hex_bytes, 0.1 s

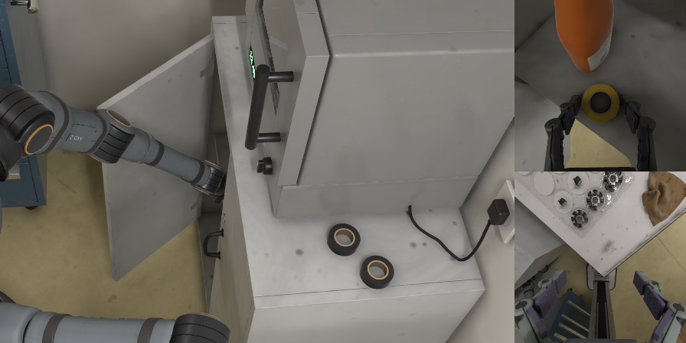R 23 1097 357, 0 100 0, -60 0 -80, 106. L 142 1727 1139, 42 82 38, 67 0 -74, 69. Camera 2231, 9 82 57, 99 -11 0

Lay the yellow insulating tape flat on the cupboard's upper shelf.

80080080080080080000180080080080080080044A
